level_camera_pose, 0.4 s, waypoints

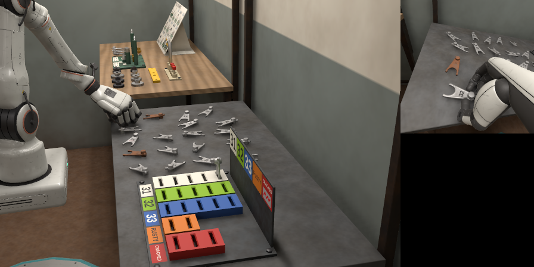R -310 667 1733, 10 94 33, 96 -1 -28, 9, tips 25 44 154, 25 85 157, 9 62 105, -14 57 94, -30 56 84. Base. Camera 665, -1 38 92, 100 2 0
R423667683510594533596499472009t500500500i500500500m500500500r500500500l500500500 B500500500

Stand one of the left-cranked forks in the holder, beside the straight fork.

R423667683510594533596499472000t501511495i502488494m500500492r500501493l501501494
